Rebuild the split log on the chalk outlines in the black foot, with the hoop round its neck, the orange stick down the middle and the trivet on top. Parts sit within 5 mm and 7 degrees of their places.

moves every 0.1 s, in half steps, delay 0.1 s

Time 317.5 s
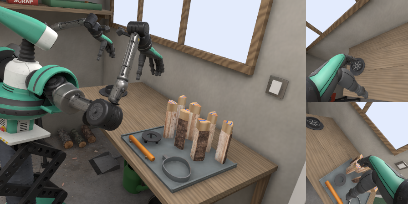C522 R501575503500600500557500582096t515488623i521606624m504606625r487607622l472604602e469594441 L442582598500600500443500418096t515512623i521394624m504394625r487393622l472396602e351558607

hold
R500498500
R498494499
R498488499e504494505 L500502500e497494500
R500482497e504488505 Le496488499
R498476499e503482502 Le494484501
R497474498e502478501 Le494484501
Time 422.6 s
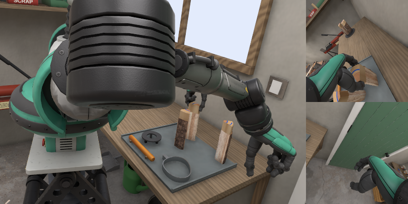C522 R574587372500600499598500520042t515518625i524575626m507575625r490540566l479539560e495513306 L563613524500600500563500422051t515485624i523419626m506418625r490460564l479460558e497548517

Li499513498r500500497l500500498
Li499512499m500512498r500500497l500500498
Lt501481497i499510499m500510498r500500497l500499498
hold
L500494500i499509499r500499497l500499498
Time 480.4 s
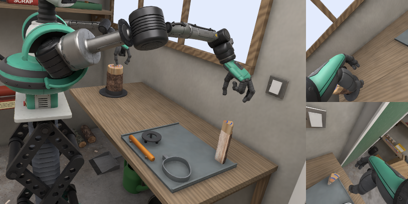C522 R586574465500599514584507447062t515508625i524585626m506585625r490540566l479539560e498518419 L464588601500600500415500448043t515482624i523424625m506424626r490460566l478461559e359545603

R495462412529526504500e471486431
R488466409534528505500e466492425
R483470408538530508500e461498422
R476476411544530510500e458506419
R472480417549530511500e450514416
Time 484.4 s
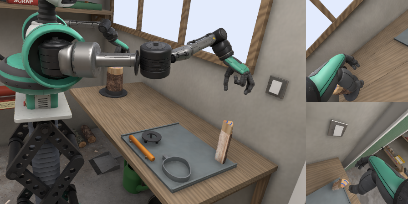C522 R591577487503600500591497459062t515508625i524585626m506586625r490540566l479539560e506542436 L465588600500600500414499448043t515482624i523424625m506424626r490460566l478461559e359545603

R501526468500516507500e500500497
R501516478499510504500e500498497
R500508490
R500502497500502500500
hold
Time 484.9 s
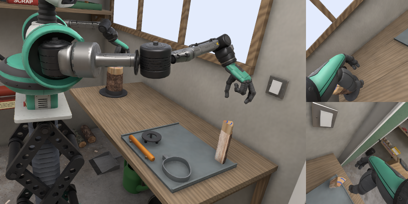C522 R591581482500600500587500451062t515508625i524585626m506586625r490540566l479539560e507542435 L465588601500600500414500448043t515482624i523424625m506424626r490460566l478461559e359545603

hold
hold
R500510500
R500522500
R500544500
R500560500
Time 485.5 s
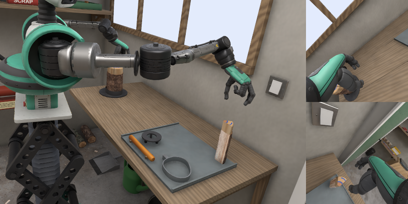C522 R591585482500600500587500451062t515508625i524585626m506586625r490540566l479539560e507544435 L464588601500600500414500448043t515482624i523424625m506424626r490460566l478461559e359545603

R500570500
R500566500
R500552500
R498536499
hold
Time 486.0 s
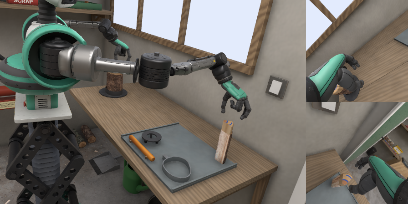C522 R591600482500600500587500451062t515508625i524585626m506586625r490540566l479539560e507550434 L464588601500600500414499448043t515482624i523424625m506424626r490460566l478461559e359545603

R500504500
hold
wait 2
R498508506
R499516512500498500500
R498528516
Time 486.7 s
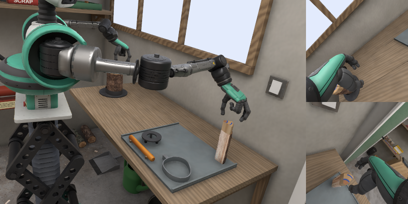C522 R591601483500600500587500451062t515508625i524585626m506586625r490540566l479539560e507551435 L464588600500600500414500448043t515482624i523424625m506424626r490460566l478461559e359545603

R499536514498498499500
R500544510
R500542503
R500534500
R500522497
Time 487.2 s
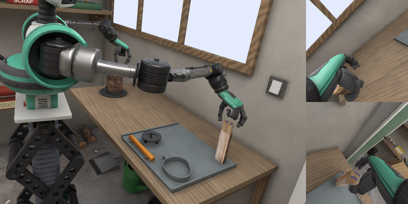C522 R591611485500600500588500452062t515508625i524585626m506586625r490540566l479539560e506556437 L464588601500600500414499448043t515482624i523424625m506424626r490460566l478461559e359545603

R498512499
hold
hold
Rt500504500i500496500m500494500
Rt500510500i500491500m500489500
Rt500511500i500489500m500488500
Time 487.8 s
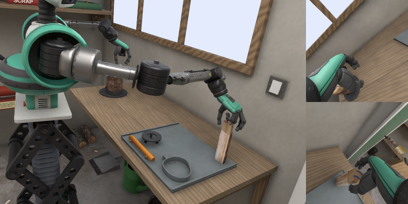C522 R591613485500600500588500452054t515512625i524581626m506580625r490540566l479539560e506556437 L464588601500600500414499448043t515482624i523424625m506424626r490460566l478461559e359545603

Rt500510500i500488500m500488500
Rt500510500m500495500
Rt500498500i500493500m500500499
Rt500504499i500498499m500497499
Rt501512497i499495498m500493498r500501498l500500498
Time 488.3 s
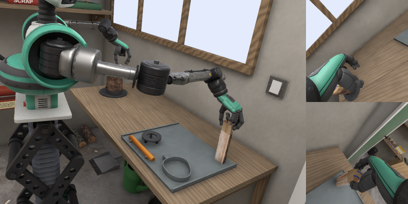C522 R591613485500600500588500452040t515517625i524570626m506573625r490540566l479539560e506556437 L464588601500600500414499448043t515482624i523424625m506424626r490460566l478461559e359545603

Rt502520496i499493498m500491498r500500497
Rt501520495i499491498m500491497l501500497
Rt501520496i499490498m500489497r500500497
Rr500500497l501501498
Rr500500497l501500498
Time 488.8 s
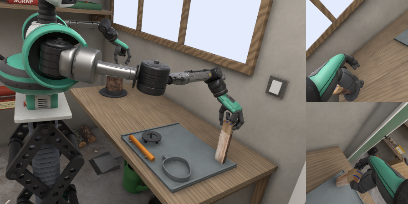C522 R591613485500600500588500452037t516519624i524570625m506572625r490540562l479539556e506556437 L464588601500600500414499448043t515482624i523424625m506424626r490460566l478461559e359545603

Rr500500497l500500498
hold
R500498500r500501497l500500498
R500490500e502488501
R500478500
R500458500r499501499l500501499
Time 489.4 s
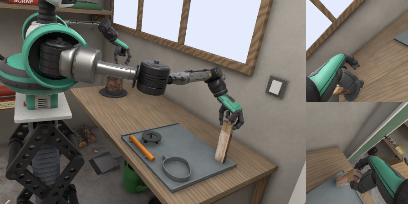C522 R591612485500600500588500452037t515519625i524570625m506572625r491541557l479540553e506555437 L465588601500600500414499448043t515482624i523424625m506424626r490460566l478461559e359545603

R498448499500496500500
R498444499500486500500
R497454500500470500500r500501499l500501499
R500470500502448501500
R497486500500430503500
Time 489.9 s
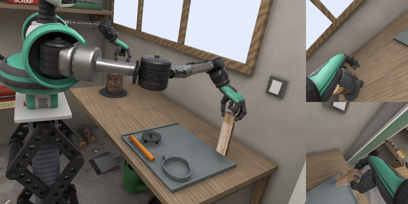C522 R591601485500600500594499465037t515519625i524570625m506572625r490542556l478541552e507551430 L464588601500600500414499448043t515482624i523424625m506424626r490460566l478461559e359545603

R498496499499420502500e492502437
R496500499500418500500
R497500500500420500500
R497500500502424501500
R497500500502440501500
